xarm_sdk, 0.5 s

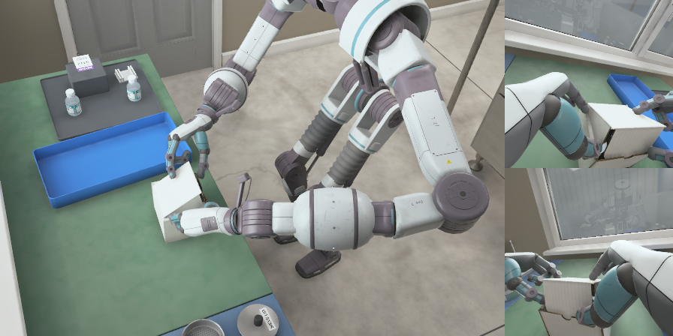R 625 135 141, 32 66 -67, 94 -15 30, 39, tips 21 18 153, 21 100 154, 8 54 93. L 671 255 122, -9 -74 -66, -100 9 4, 38, tips 21 -18 153, 22 -97 155, 9 -54 92. Base. Camera 1002 1073 1234, -36 -58 -73, -87 48 5
right.set_servo_cartesian([625.0, 135.0, 141.2, 156.1, -42.5, 97.4])
right.set_gripper_position(275)
right.move_thumb(21.0, 18.2, 153.1)
right.move_index(21.0, 100.0, 154.3)
right.move_middle(8.4, 54.2, 92.8)
left.set_servo_cartesian([670.5, 254.9, 121.6, 176.7, -48.4, -92.5])
left.set_gripper_position(268)
left.move_thumb(21.3, -17.9, 153.1)
left.move_index(21.6, -97.4, 154.6)
left.move_middle(8.8, -54.4, 92.4)
base.move(0.0, 0.0, 0.0)

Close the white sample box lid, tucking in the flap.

right.set_servo_cartesian([605.7, 138.7, 136.2, 176.9, -45.4, 83.1])
right.set_gripper_position(265)
right.move_thumb(21.0, 18.0, 152.8)
right.move_index(21.9, 95.3, 154.3)
right.move_middle(8.4, 54.2, 93.2)
left.set_servo_cartesian([671.5, 255.0, 116.1, 175.6, -48.2, -91.4])
left.set_gripper_position(308)
left.move_thumb(22.3, -17.4, 153.2)
left.move_index(18.7, -106.7, 154.5)
left.move_middle(8.8, -54.4, 92.6)
base.move(-0.1, -0.1, 0.0)
